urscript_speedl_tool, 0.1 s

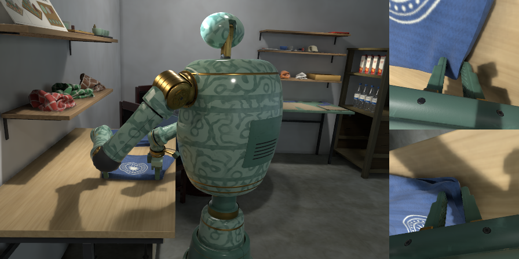R -144 565 1267, -2 95 30, 5 30 -95, 25. L -376 566 1261, -1 95 31, 6 31 -95, 25. Base. Camera 1397, 1 26 97, 100 -5 0

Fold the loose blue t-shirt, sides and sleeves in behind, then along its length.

speedl(in_tool([-0.005, 0.001, -0.038, 0.00, 0.00, 0.00]), a=5) # right
rq_move(198) # right
speedl(in_tool([-0.004, 0.001, -0.037, 0.00, 0.00, 0.00]), a=5) # left
rq_move(196) # left
set_base([0.000, 0.000, 0.00])
